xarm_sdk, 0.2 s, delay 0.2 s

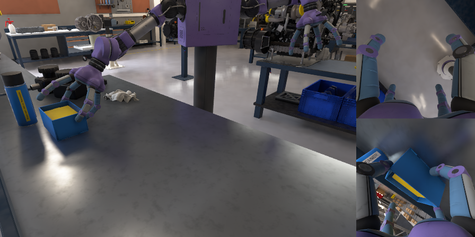R 586 -765 979, 31 -59 -75, 89 47 0, 155, tips 0 -87 178, 63 0 179, 0 88 182, -109 0 179. L 460 411 1132, 30 11 -95, 49 -87 5, 195, tips 0 110 179, 110 0 179, 0 -110 179, -110 0 179. Camera 1435 -569 1308, -87 23 -43, 26 97 -1
right.set_servo_cartesian([586.3, -764.7, 979.4, 180.0, 41.7, 117.7])
right.set_gripper_position(675)
right.move_thumb(0.0, -86.7, 178.0)
right.move_index(62.6, 0.0, 178.9)
right.move_middle(0.2, 88.0, 182.1)
right.move_ring(-109.5, 0.0, 178.9)
left.set_servo_cartesian([460.4, 411.5, 1131.6, 176.7, -18.2, 30.4])
left.set_gripper_position(850)
left.move_thumb(0.0, 109.8, 178.8)
left.move_index(109.9, 0.0, 178.8)
left.move_middle(0.0, -109.9, 178.8)
left.move_ring(-109.9, 0.0, 178.8)

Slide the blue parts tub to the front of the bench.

right.set_servo_cartesian([607.1, -728.0, 982.4, 180.0, 41.6, 121.6])
right.set_gripper_position(607)
right.move_thumb(0.0, -64.3, 178.2)
right.move_index(62.9, 0.0, 179.1)
right.move_middle(-0.7, 78.0, 183.0)
right.move_ring(-109.4, 0.0, 179.0)
left.set_servo_cartesian([460.4, 411.7, 1131.5, 176.7, -18.2, 30.4])
